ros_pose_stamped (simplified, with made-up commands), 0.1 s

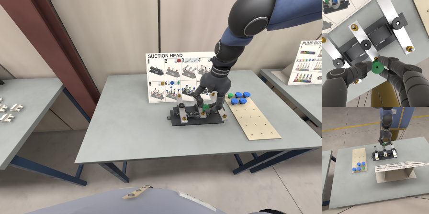R 528 -140 161, 0 -1 -100, -41 -91 1, 10, tips 0 -16 175, 15 15 177, -15 18 178. Base. Camera 132 7 577, 65 11 -75, 16 -99 0
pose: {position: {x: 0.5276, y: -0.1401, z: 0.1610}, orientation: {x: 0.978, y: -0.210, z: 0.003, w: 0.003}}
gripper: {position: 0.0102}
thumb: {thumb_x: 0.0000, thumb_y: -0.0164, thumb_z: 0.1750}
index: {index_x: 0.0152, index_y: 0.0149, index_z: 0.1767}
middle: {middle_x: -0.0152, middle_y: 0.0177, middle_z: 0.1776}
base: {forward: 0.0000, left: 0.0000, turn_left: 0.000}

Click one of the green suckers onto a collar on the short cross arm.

pose: {position: {x: 0.5267, y: -0.1415, z: 0.1568}, orientation: {x: 0.978, y: -0.210, z: 0.003, w: 0.003}}
gripper: {position: 0.0000}
thumb: {thumb_x: 0.0000, thumb_y: 0.0027, thumb_z: 0.1669}
index: {index_x: 0.0152, index_y: 0.0009, index_z: 0.1717}
middle: {middle_x: -0.0152, middle_y: -0.0023, middle_z: 0.1686}
base: {forward: -0.0001, left: 0.0000, turn_left: 0.000}
